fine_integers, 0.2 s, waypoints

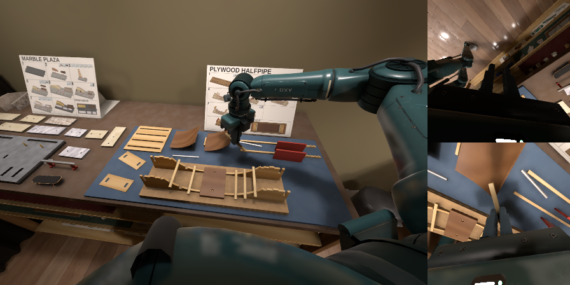R 493 -211 971, 0 -1 -100, 35 -94 1, 7. L 303 444 1012, 0 0 -100, 98 19 0, 18. Base. Head -15 45. Camera 108 -22 1379, 68 -19 -71, -26 -96 0
49283,-21141,97095,30770,5598,-18,670,30289,44368,101233,-19992,-24233,75,1800,0,0,0,-2671,7840

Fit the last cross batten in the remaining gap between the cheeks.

47262,-14896,96495,31287,2084,16,0,30254,44383,101273,-19997,-24239,78,1800,6,9,1,-2632,7838
